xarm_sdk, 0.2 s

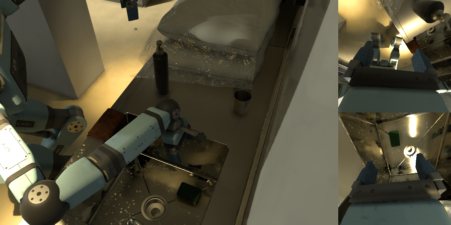R 601 -528 359, 18 -18 -97, -71 -71 0, 94. L 589 -46 622, 0 0 -100, 0 -100 0, 94. Camera 400 -1028 1144, 21 63 -75, 94 -35 -4
right.set_servo_cartesian([600.5, -527.6, 358.6, -180.0, -14.8, -45.0])
right.set_gripper_position(850)
left.set_servo_cartesian([588.5, -46.0, 622.1, -180.0, 0.0, 0.1])
left.set_gripper_position(850)

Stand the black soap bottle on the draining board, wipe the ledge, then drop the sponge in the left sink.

finish()
